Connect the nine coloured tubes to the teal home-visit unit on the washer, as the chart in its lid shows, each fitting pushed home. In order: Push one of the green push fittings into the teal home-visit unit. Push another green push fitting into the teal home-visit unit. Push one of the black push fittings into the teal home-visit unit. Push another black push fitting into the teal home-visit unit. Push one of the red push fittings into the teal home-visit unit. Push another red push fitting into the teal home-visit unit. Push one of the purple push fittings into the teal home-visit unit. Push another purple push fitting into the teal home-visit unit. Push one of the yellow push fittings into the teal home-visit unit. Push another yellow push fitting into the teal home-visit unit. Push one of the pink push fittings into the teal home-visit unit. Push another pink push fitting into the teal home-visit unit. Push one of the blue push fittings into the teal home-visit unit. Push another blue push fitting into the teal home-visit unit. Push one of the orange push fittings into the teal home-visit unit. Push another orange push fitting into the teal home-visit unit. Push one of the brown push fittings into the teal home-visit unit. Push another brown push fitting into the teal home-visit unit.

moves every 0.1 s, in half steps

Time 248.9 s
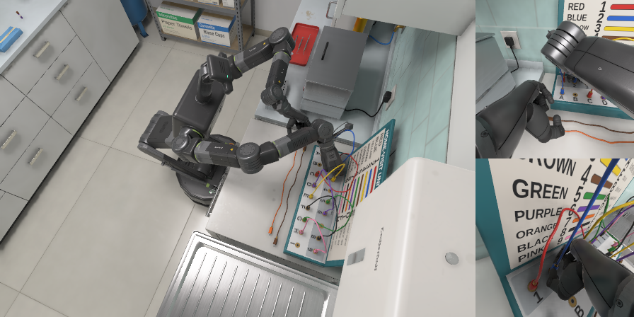C564 R586783372525597502523496403001t519536607i519558609m506546562r490543556l478542551e493743367 L547766402508580441401503490015t518474606i517432608m506456574r490460566l478461559e530731506

R494524500
R496528500
R498530500
R500526500
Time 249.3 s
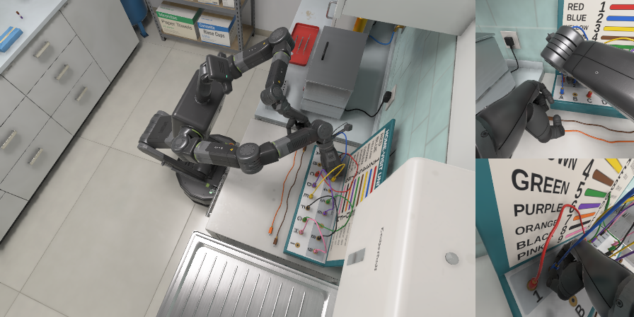C564 R585785371525597502523496403001t519535607i519558609m506546562r490543556l478542551e493744367 L546766402508580441401503490015t518474606i517432608m506456574r490460566l478461559e530731506

R498526500
R500526500
hold
hold
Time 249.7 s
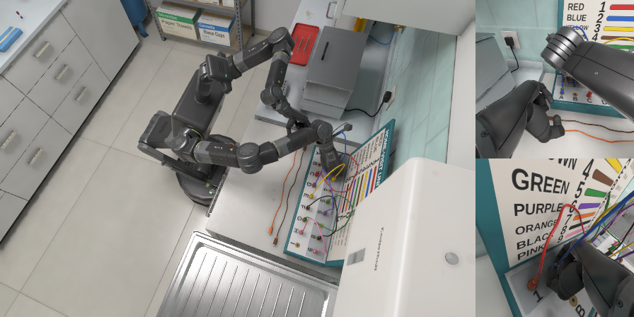C564 R585785372525597502523496403002t519535606i519558608m506546562r490543556l478542551e493744367 L546766402508580441401503490015t518474606i517432608m506456574r490460566l478461559e531731506

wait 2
R498514500t501517490i503483490 Lt499504501i499495500
R498504500t500503499i500496499 Lt498510501i499490499
R498500500t500499500i500501500 Lt497514507i498486507
Rt500499500i500502500 Lt498514513i498484516
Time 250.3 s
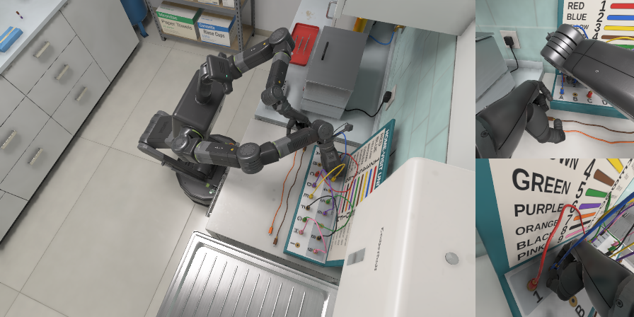C564 R585785371524597502523496403002t519534606i518558608m506546562r490543556l478542551e493744367 L547767402508580441401503490030t516484609i516422610m506456574r490460566l478461559e531731505

R496498502t500498500i500503500 Lt500511515i499488515
Rt500497500i500503500 Lt502507510
R496492502t500496500i499503500 Lt501502504
R496490502t500499500i500503500m500499502r500499502l500499501 Lt499501501
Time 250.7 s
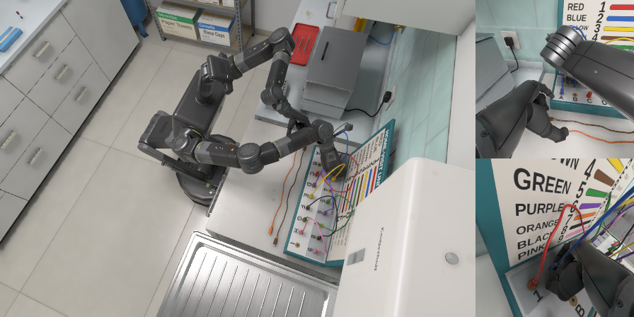C564 R585785372524597502523496403008t519531606i518562608m506546562r490543556l478542551e493744367 L547766402508580441401503490048t516495624i515410625m506456574r490460566l478461559e530731506

R496486502t499500500i500502500m500499505r500498504l500499504 Lt499501500
R496482500m500500506r500499503l500498506
R494476500t498500500i499500499m500500506r500499506
R490470501t499500500m500500505l500500502
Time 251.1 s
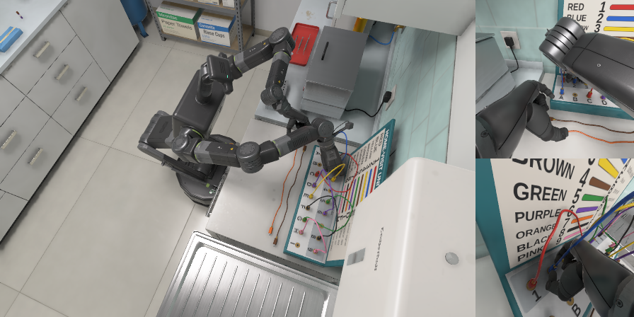C564 R585782372524597502523496403009t518531606i518564608m506545569r490541561l478539556e493742368 L547766402508580441401503490048t515496624i515410625m506456574r490460566l478461559e530731506

R484464503m500499505l501500502
R478462503m500500502r500500502
R466464506m500500502r500500502
R454468506m500499501l500500502
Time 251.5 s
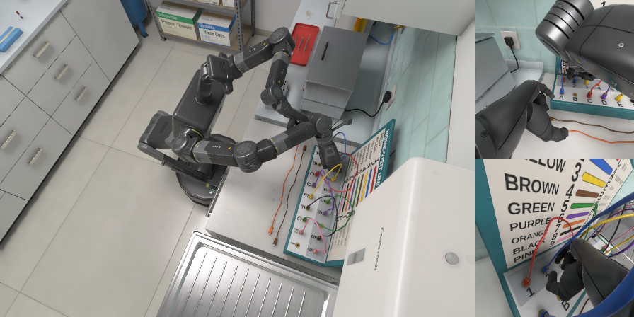C564 R581774373524597502523496403008t518531606i518564608m506544573r490541565l479539558e490738366 L547766402508580441401503490048t515496624i515410625m506456574r490460566l478461559e530731506

R442470509m500499501
R434474511
R430476512e464470466
R430478512500500502500r500499501
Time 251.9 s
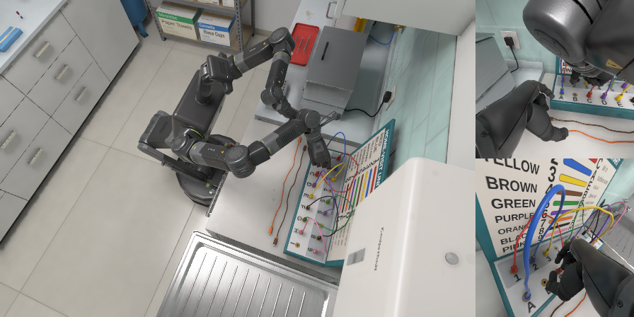C564 R569769375525597502523496403008t518531606i518564608m506543574r490541565l478539560e483732358 L547766402508580441401503491048t515496624i515410625m506456574r490460566l478461559e530731506

R430480512496494508500
R430482508491490512500t500497500i500503500
R434486495487486517500t499491500i499508500e469476482
R439490483487486519500t498486501i498513500e461468484
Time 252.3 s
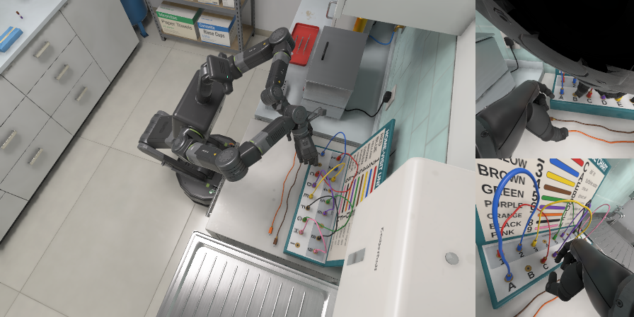C564 R555766376518598497529492405013t518527606i517567608m506543574r490540566l479539560e476726353 L547766402508580441401503491048t515496624i515410625m506456574r490460566l478461559e530731506

R445496473489486519500t497485506i497516507e461474480
R450500468489486519500t497485513i498517515
R456502464487486519500t499487515i500510514
R462502464487484517500t502493510i501503508
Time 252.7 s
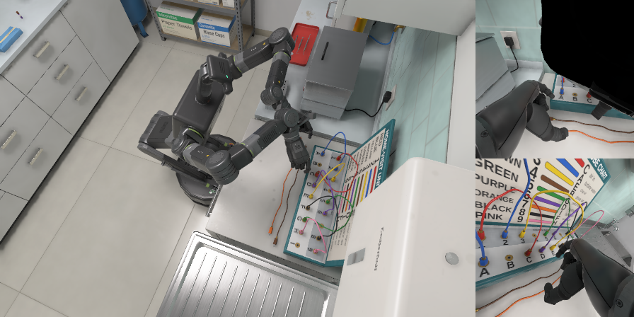C564 R544766369506599490539489409044t514507620i515589622m506543574r490540566l479539560e468722348 L547766402508580441401503491048t515496624i515410625m506456574r490460566l478461559e530731506

R462502464487484517500t501498504i501501503
R464504464487486517500t500500501
R468504462487486517500t499498500i500501500
R470504463487486517500 L498500502502502500500
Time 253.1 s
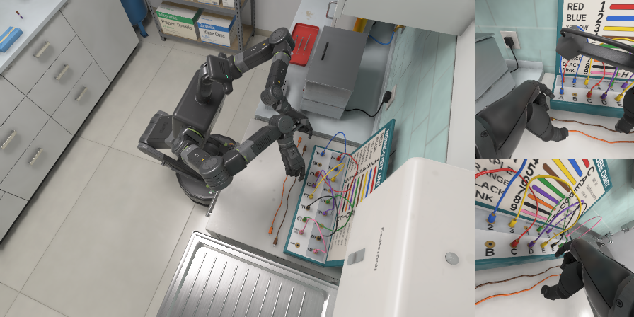C564 R537767361496598481551486415047t515505624i515590625m506543574r490540566l479539560e463723343 L547766402508580441401503490048t515496624i515410625m506456574r490460566l478461559e530731506

R472504463487486517500t500499500 L498506506512504499500
R472506463487486517500 L497514510524506499500
R474506463487486517500 L495518512532506496500
R474506463487484517500 L497520510536508496500e489478473
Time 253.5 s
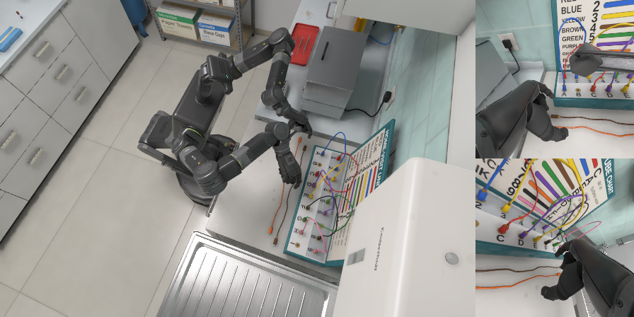C564 R531768353487595471561485422048t515504624i515590625m506543574r490540566l479539560e458723339 L546769404507588452400505495048t515496624i515410625m506456574r490460566l478461559e530730504

R474506463487484517500 L497518510538508496500e490482468
R474506463487486517500 L497516510538508496500e490484464
R476506463487486517500 L497518510538508496500
R476506463487486517500 L498516508538508496500
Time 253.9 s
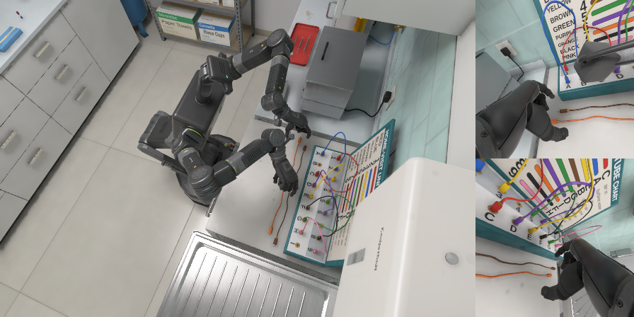C564 R526770345480590461570486430048t515504624i515590625m506543574r490540566l479539560e454725335 L546774406508597476400508502048t515496624i515410625m506456574r490460566l478461559e528726497

R476508463487486517500 L496514508538508496500
R474508463487486517500 L496514508538508496500
R474510463487486517500 L496514508538508498500
R474510463487484517500 L496514508538508498500
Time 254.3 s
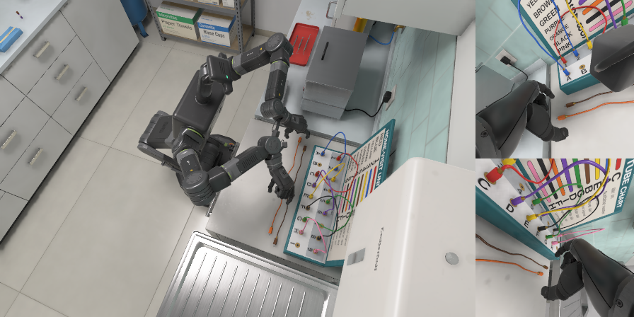C564 R521772336474583451578489439048t515504624i515590625m506543574r490540566l479539560e449726331 L546777409509600502401509510048t515496624i515410625m506456574r490460566l478461559e526724489

R476514463487484517500 L496514508538508496500e486492457
R476514463487486517500 L496516508536510496500e486494455
R474516461487486517500 L498516508536510496500e486496457
R474518463487486517500 L498516508536508496500
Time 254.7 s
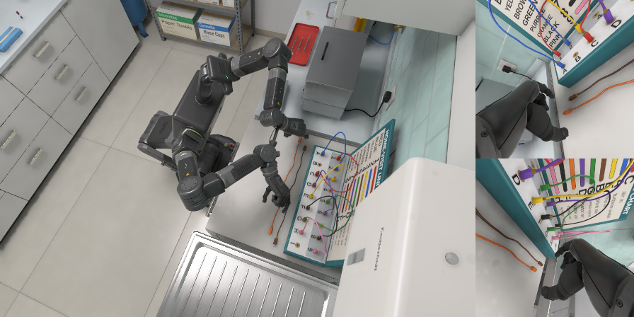C564 R516775328470575441585493449048t515504624i515590625m506543574r490540566l479539560e443729327 L545781411512595527402507519048t515496624i515410625m506456574r490460566l478461559e523723481

R474524461487484517500 L498516508538508496500
R474528461487486517500e475534473 L496516506538508496500
R474532463489486515500e475538473 L496516506538508496500
R478536469489486515500e479542475 L498518506536508496500e496518456
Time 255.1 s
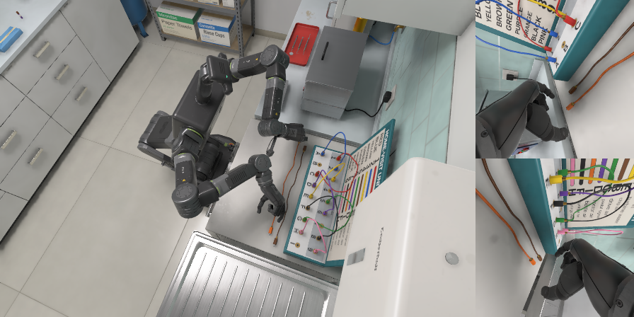C564 R511780319469566432591499458048t515504624i515590625m506543574r490540566l479539560e437735322 L545784413517584551403504526048t515496624i515410625m506456574r490460566l478461559e520723472

R483538475489488513500e485542477 L498520508536508496500e506534460
R487538481491490510500 L498522508538510496500e510542461
R491534488492492508500 L498522506538510496500e508544462
R494530494494494506500 L496524506536508496500e506544462
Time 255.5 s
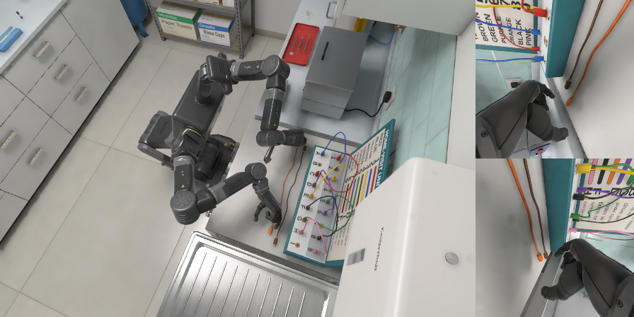C564 R508788314469559425594504465048t515504624i515590625m506543574r490540566l479539560e435742319 L546788414523568570405498532048t515496624i515410625m506456574r490460566l478461559e522730464

R496524498 L496528506526506499500e507538472
R496516500 L498526506516504499500e507532480
R498508502 L498516504508502498500e505522490
hold
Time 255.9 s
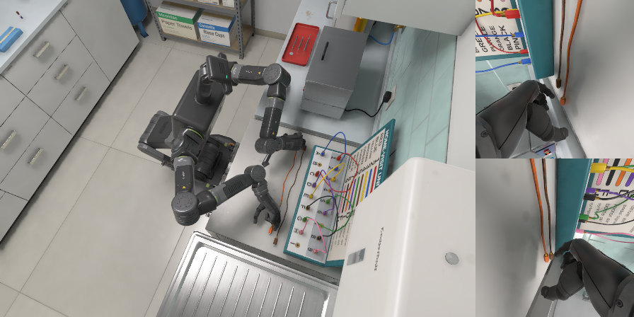C564 R508792313469557424594505466048t515504624i515590625m506543574r490540566l479539560e435743318 L545792415526557578406495535048t515496624i515410625m506456574r490460566l478461559e523737460

L498500502500500500500
hold
hold
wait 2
R498498504 L500498504
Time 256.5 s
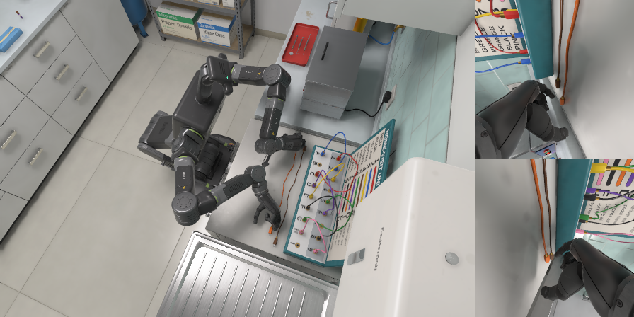C564 R508792313469557424594505466048t515504624i515590625m506543574r490540566l479539560e435743318 L545793415526557578406495535048t515496624i515410625m506456574r490460566l478461559e523737460

L500498504
hold
hold
R500508504500498500500 L500510502e510518497
R502520504500496500500 L502522504500502500500e516536497
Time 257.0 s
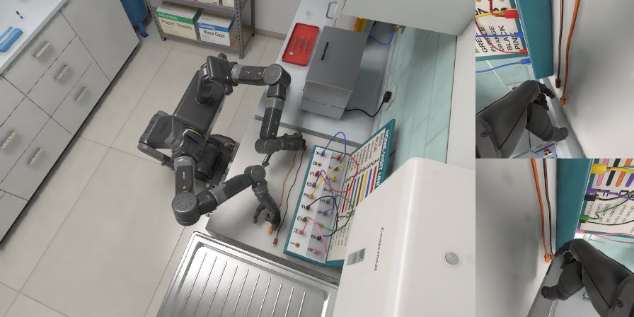C564 R508793314470557424594505466048t515504624i515590625m506543574r490540566l479539560e435744318 L545793415526557578406495535048t515496624i515410625m506456574r490460566l478461559e524738460

R502524504 L502526504
R498518502 L498518504
R490508504 L490510506
R484502507 L482502509
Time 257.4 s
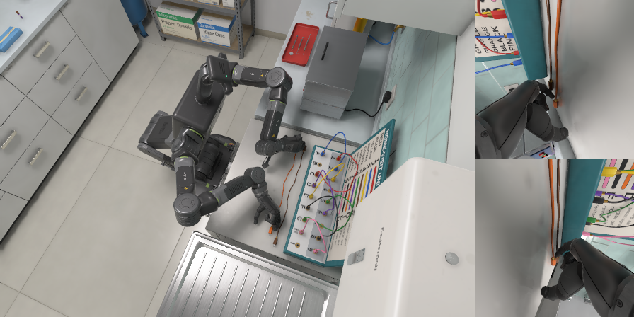C564 R508797314471557424595505468048t515504624i515590625m506543574r490540566l479539560e436745318 L545798416526557578407495536048t515496624i515410625m506456574r490460566l478461559e526742460

R482496509 L478498509e494490496
R482496509 L478498509e492486496
R480496509 L478498509e492486496
R480496507 L479496511e494488498
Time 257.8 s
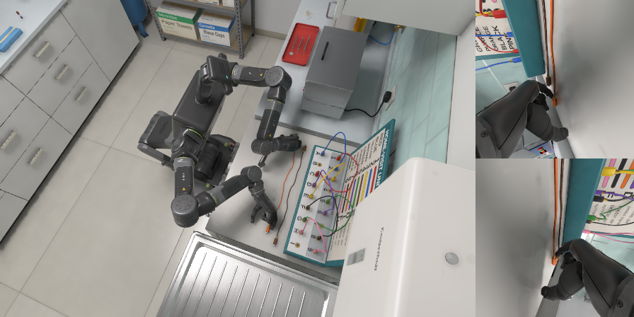C564 R504797315471557424595505468048t515504624i515590625m506543574r490540566l479539560e433746317 L541798417526557578407495536048t515496624i515410625m506456574r490460566l478461559e525740460

R480496509 L479498511e496492496
R482496509 L480498509e492492494
R492494504 L490496504
R502492500t500501499i500497496 L500490502t500499499i500503496
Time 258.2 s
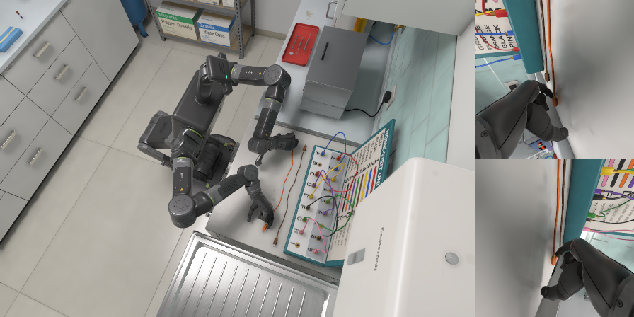C564 R501797316471557423595505468048t515504624i515590625m506543574r490540566l479539560e431746316 L538798418526557578407495536048t515496624i515410625m506456574r490460566l478461559e523738460

R506492498500506502500t500504495 L506492502500494502500t500496495i500504496
R506496498500510506500t500509500i500492500m500500499r500501499l500500499 L508496502500488504500t501491500i501508501m500500499r500500499l501500499
R506500496502512506500t500499500i500500498m500500501l501500500 L510502503502488506500t500501500i500500498m500500501r500500501l501500500e497506490
R506502492502512504500t500501495i500498492m500500501 L512502505502490504500t500499495i500502492m500500501r500500501e498504492
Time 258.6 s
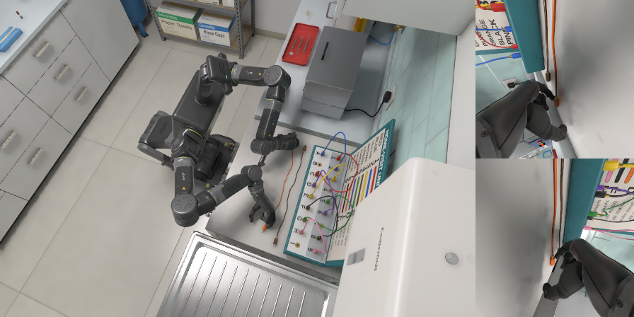C564 R503797315465557426592508463039t515509623i515583622m506543574r490541566l479539559e434745317 L539797418520557580405492530040t516491623i515417623m506456574r490460565l479461559e523738459

R503502490502510502500t500500493 L510502509500490504500t499498489i500500492e500502498
R503502490500508504500t500504490i500497492r500500501 L510504509500490504500t499496490i500504490e502506498
R506500492500508504500t500504492i501496493 L510500507500490504500t500496492i501504493e500502498
R508498494502510504500t501506492i501493495 L510498503500492502500t501494493i501506494
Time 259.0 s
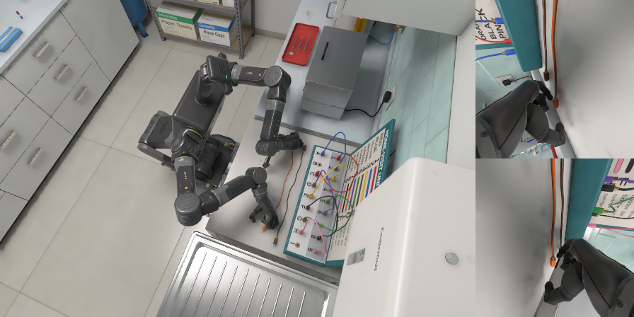C564 R503798313459557429590511457034t516512612i516580610m506543575r490541566l479539560e437744318 L542798420513557581403489523034t515487611i515421610m506456575r490460566l479461559e523739459

R508496498502510502500t501507495 L508498502500490504500
R506496498502508502500t500506497i500494499 L508498502500490504500t501494497i501506499
R506496498500506504500t501509499i501495500 L508498502500492504500t501495499i501505500
R506496498500506504500i501495500 L508496502500494502500t501493500i501505500e496500492
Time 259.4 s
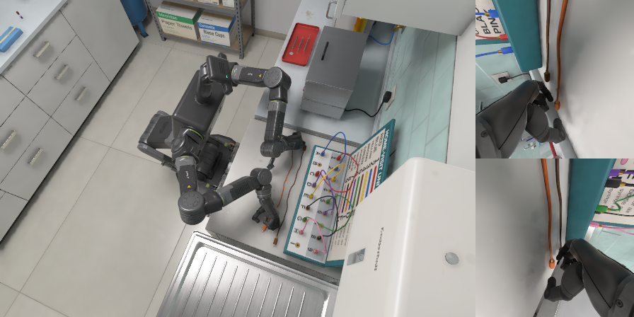C564 R505798312453557432587513452022t516521607i517572608m506543575r490541566l479539560e440744319 L543798420506557582402487517023t516480606i517427608m506456575r490460566l479461559e524740458

R508496498t501508500i500495500 L508498502t501491500i500505500
R506496498i500495500 L506496502i500505500
Rt500499499i501494498m500500499r500500499l500500499 L504498502500500500500i500505500
Rt500506496i502488495m500500497r500500497l500500497 Lt500500499i501507498m500500498r500500499l500500499
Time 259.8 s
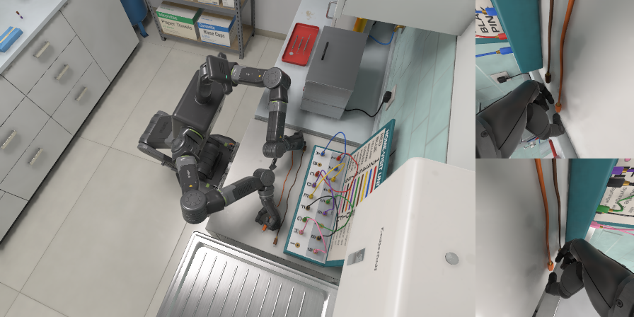C564 R506797311452557433585514450012t517528607i517566607m506543574r490541566l479539560e442743320 L545798419505557582402486515012t517471606i517433608m506456575r490460566l479461559e523739458

Rt500500499i500499500m500501500r499500500l500499500 Lt499504500i500501500m499500500r499500500l499500500
Rt500503499i500498500m499500500r499500500 Lt500501500i500501500
Rt500498502i499505503m500500502r500500502 Lt501492497i501507497m500500499r500500498l500500499
R500500502500498500500m500500501r500500501 L500500502500502500500t500499500i500501500m501500500r501500500l501500500
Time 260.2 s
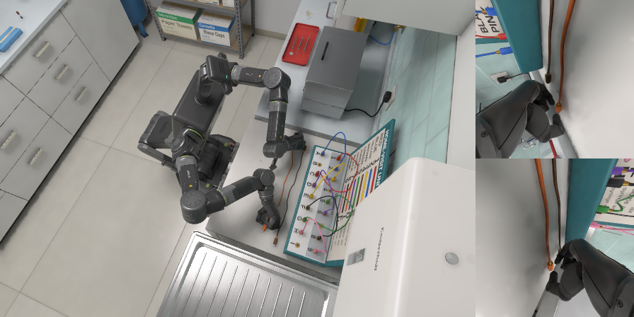C564 R506797311452557433586514450008t517530605i518562607m506543574r490540566l479539559e442743320 L545798419505557582402486515009t517471605i518438606m506456574r490460566l478461559e523740458

R502506500500494500500 L502506500500506500500t500501501i499497501m500500501
R502510498500494500500i500501500 L502510502t500503502i499495502m500500501r500500501e508516502
R500512500 L500512502e510520503
R498508502 L500508502e508518502
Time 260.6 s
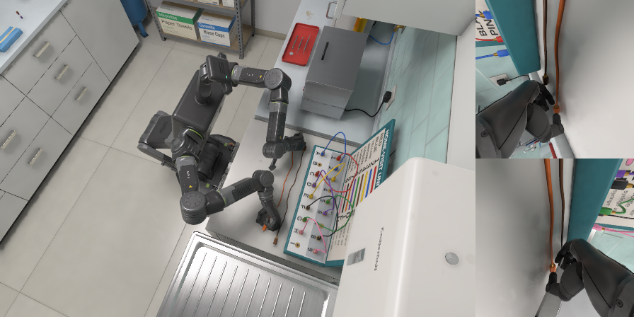C564 R507800311454557432587514453011t517529606i518565608m506544574r490540566l479538560e442744319 L545800419507557582403486518011t518471606i518435608m506456574r490460566l479461559e524742458

R498504502 L498504502e502508498
hold
hold
hold
Rt500505500i500495500 Lt500495500i500504501
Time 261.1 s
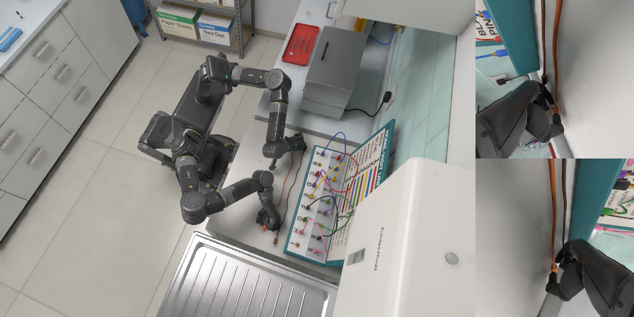C564 R507800311454557432587514453011t517529606i518565607m506544574r490540566l479538560e442745319 L545800419507557582403486518011t518471607i518435607m506456574r490460566l479461559e525742458

hold
Ri501495500 Li501505500
Ri501495500 Lt500498500i501505500
Rt501501500i501495500 Li501506500
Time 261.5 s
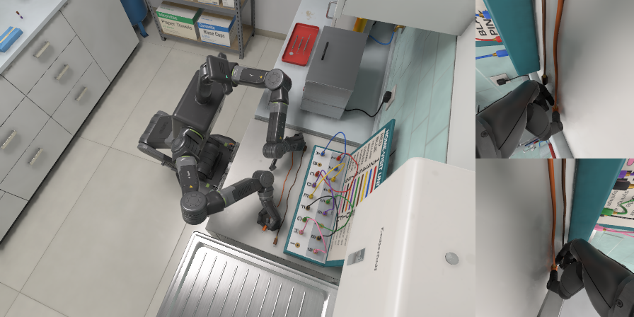C564 R507800311454557432587514453004t517533606i518561608m506544574r490540566l479538560e442745319 L546800419507557582402487518004t518466607i518438608m506457574r490460566l479461559e525742458

Rt501502500i501495500 Lt500498500i501505500
Rt501502498i501496498l500501500 Lt500499500i500501500
Rt501511493i502488492m500500497r500500497l500501498 Lt501493496i502508495m500500499r500500499l500500499
Rt502519488i504481487 Lt502485490i503516489m500500497r500500497l500500498
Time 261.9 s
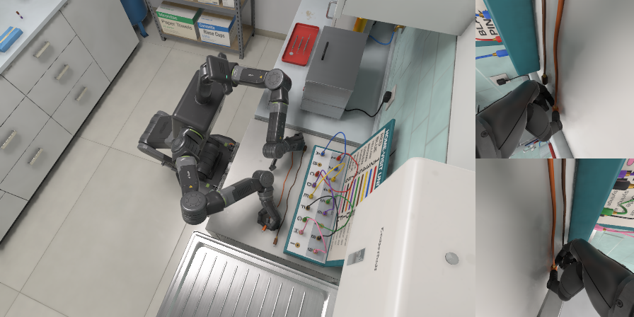C564 R507800311454557432587514453002t518534606i518558608m506544574r490540565l479539559e442745319 L546800419507557582402487518002t517465606i518441608m506457574r490460566l479461559e525742458

Rt503522486i505480485m500500497r500500497l501500497 L498502502t503479485i505522484m500500497l501500497
R498498502t503523485i505478485m500500497r500500497l501501497 L498502500i504522485m500500497r500500497
R498496502t503524485m500500497r500500497 L496498500t502478485i504523485m500500497r500500497l501500498
R498494502498500496500m500500497r500500497l500500498 L496496502500502496500i505522485m500500497r500500497l500500498
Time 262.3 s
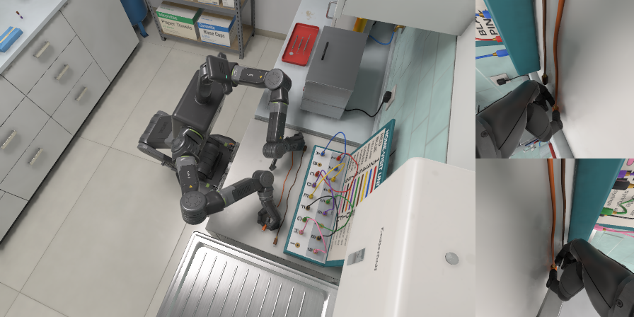C564 R507800311454557432587514453002t519534607i518557608m506544569r490540561l479540555e442744319 L546800419507557582403486518001t519465607i518441608m506456570r490460562l479461556e525742458

R498494502493500486500t502524484m500500497r500500497l500500498 L498496502497502486500m500500497r500500497l500500498
R498494502491500482500 L498498502495500480500t501478484m500500497r500500497l500500498e490488493
R498496502491500482500t501522485i505480486m500500497r500501497l500501498 L498498502495500480500
R498496504493500488500t500518488i504483489m500500497l500501498 L498498502497500486500m500500497r500499498l500499498
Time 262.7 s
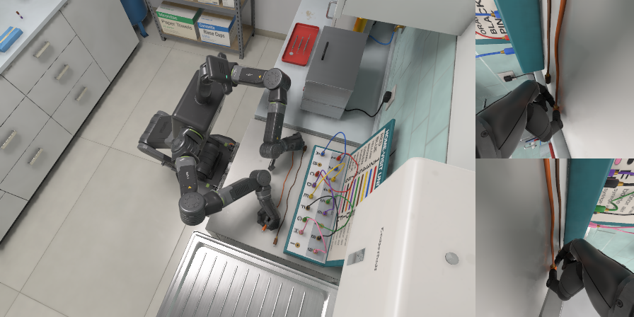C564 R507799311460558429588503453001t519535607i518557608m507544566r490540558l478540553e440745319 L546799419514558581402497518001t519465607i518442608m506456566r490460559l479461553e523740458

Rt499513491i503487492m500500497r500501497l500501498 Lt501481487i504518488m500500497
Rt499511493i502489494m500501497r500501498l500501498 Lt500485490i503515491r500499498l500499498
Lt499490493i502511494m500499498
Rr499502500 Lr499499499l500499499
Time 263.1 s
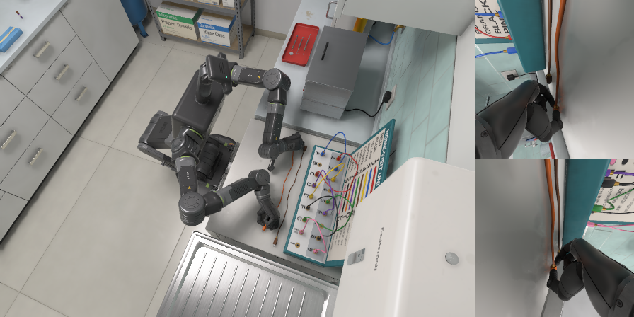C564 R507799311461558428588500453002t518534607i518558608m507545562r490542555l478542550e440745318 L546799419515557581402500518001t519465607i518442608m506456563r491459556l479459551e523740457

R498498502t499509494i502490494 Lt499492495i502509495m500499499
R498502502t499507496i502492496m500500501 L498504502t499494496i501507496r499498499l500499500
R498508502498500500500t499505497i501494497 L498508502t499495497i501505497
R500512502t499504498i501495498 L498512502t499496498
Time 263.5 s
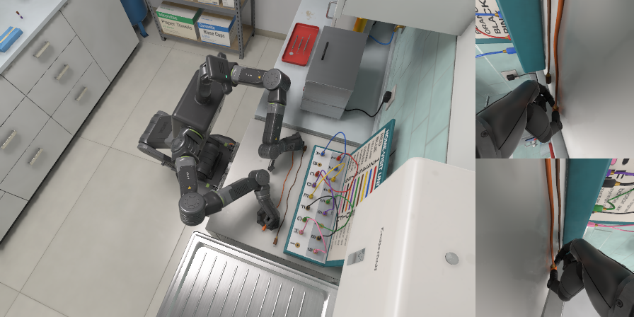C564 R507800311461557428588500453002t517534606i519557608m507545562r490543556l478542550e440745318 L546800419515557580402500518002t517466606i518442608m506455562r490457556l478458551e523740457

R500514500i501495497 L500514504m500500501
R500512500 L500514502t502496499i501505498
R500514500t502504498l500500501 L500514502
hold
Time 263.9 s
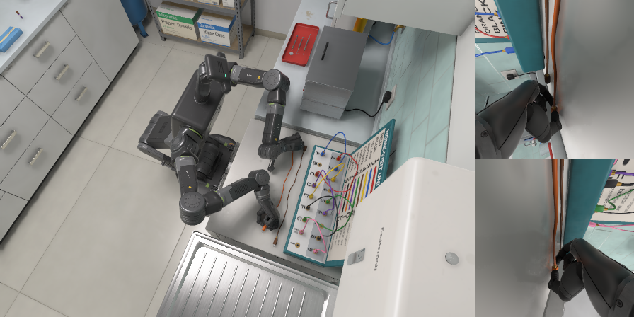C564 R507800311461557428588499452002t516534606i518558608m507545563r489543556l478542550e441746318 L545801419515558580402501518002t516466606i518442607m506455563r490457556l478458551e523741457

hold
Rt503510495i502489494m500500502r500499501l501499501 Lt502490495i502510495m500500501r500500502l501500501
Rt504518490i504482489r500499502 Lt503482489i504517489m500500502l501501502
Rt505524485i505477484m500500501r500500501 Lt504476485i505522485m500500501r500500501l500500501
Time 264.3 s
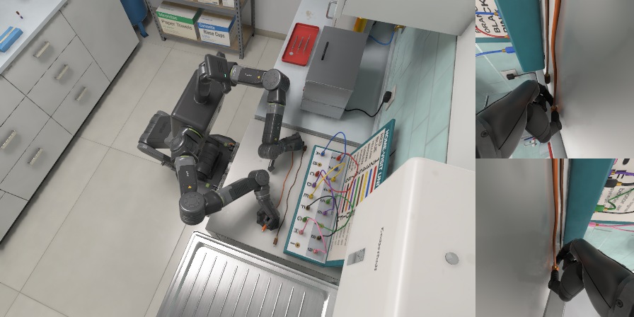C564 R507800311462557428588499452002t515534606i518558608m506545564r490542557l478541552e441746318 L546801419515558580402501518002t517465606i518442607m506455564r490457557l479459552e523741457

R500512500i505477483m500500499r500501499 Lr500500499
R500506500t505525484l500501499 L500508502t504476484i505523484m500500499l500500499
R500498500502500502500 L500500502r500499499
R500484502506500498500 L500486502494500502500m500500499
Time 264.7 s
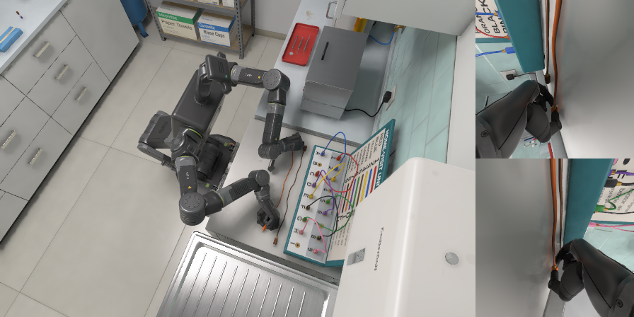C564 R507800311461558428588500452001t516535606i519557608m507545563r490543556l478542551e440746318 L546800419515558580402500518002t517465606i519442608m506455563r490457556l478459551e523741457

R500468506512502491500 L500470504486498501500
R501448512521504483500t505523484i505478483m500500499r500500499 L501450510472496501500t504477484i505521484r500500499
R501438518529504477500t504519488i504481487m500501498l500500499 L499440516464496502500t503481488i503518488m500499498r500499499l500499499
R503440524531504476500t503515491i503485490m500501498r500501498l500501499 L503440520460496500500t503485491i503514491r500499498l500499498e503446568
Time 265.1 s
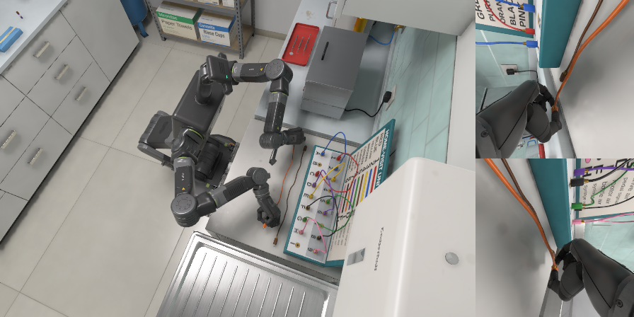C564 R508791313468573440587497450002t516535607i518558608m507545562r490543556l478542550e434745317 L546792420513573567401503516002t517465607i519442608m506454562r490456555l478458551e525736465

R507446528533504476500t502512493i502488493 L505446522460496500500t502487492i502512492l500499499e489434565
R512450531533506476500l501500500 L507450524458494502500t502488493i502511493e488438573
R512450535533506474500m500500501r500500501 L507452526458494502500m500501501r500500501e498458580
R512456541533506474500 L507456528458494502500t501489494l501501501e506478584
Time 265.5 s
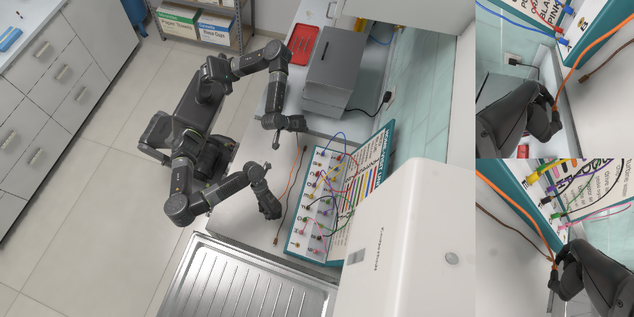C564 R510782320480589459584494446002t516535606i518558608m507546562r490544555l478542550e429744317 L547782424511589544401506511002t518466606i518442608m506455562r490456555l478457550e524724481

R514458543533506474500 L510458530458494502500
R516462547533506474500 L509462526458496502500
R517462551533506474500e494492502 L507464522460496502500
R519466555533504474500e496492502 L503468512460494502500
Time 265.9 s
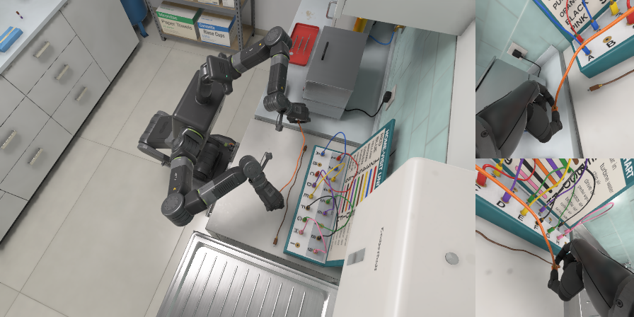C564 R514775331496598482580492441002t516535606i518558608m507546562r490544556l478542550e427743317 L549775427508598517400507506002t517466606i518442608m506455562r490456556l478458551e525723498

R519470555533504474500 L498470504458494502500
R519474557533506476500 L498474498458496502500
R519476559533506476500 L498478498460496502500e513528549
R521478561533504474500 L498480498460494500500
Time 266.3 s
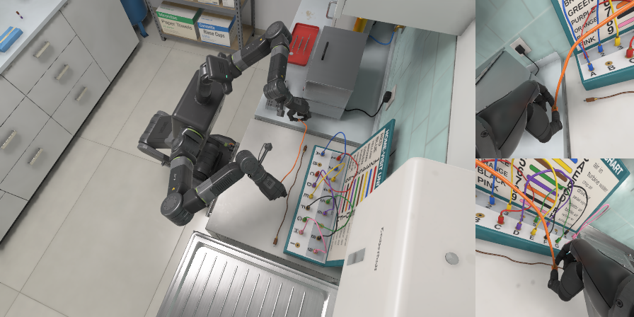C564 R519770343513599504577493436002t516535606i518558608m507546562r490544556l478542550e427743317 L549770425507599489400507500002t517466606i518442608m506455562r490456556l478458551e527725509

R519482561533504474500 L498482498458494500500
R519484561533504474500 L496484494458496500500
R519488561533506474500e500504498 L494488490458496502500
R519492561533506476500e502504498 L496490492460496502500
